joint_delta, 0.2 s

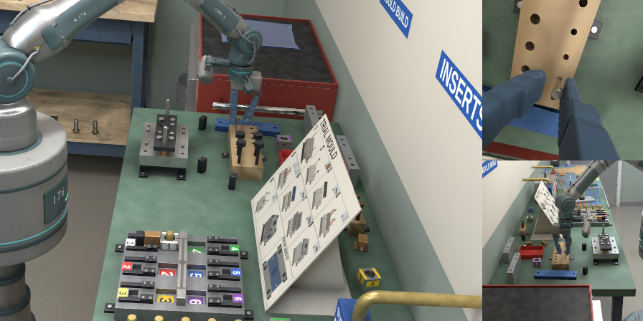R joints -43 52 78 0 50 -60, 518 449 79, 0 1 -100, -98 -21 0, 21. Torso joints 276. Base. Camera 741 -1396 967, -9 87 -48, 98 16 11

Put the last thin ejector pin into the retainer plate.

R498500501494499511479 B500500500
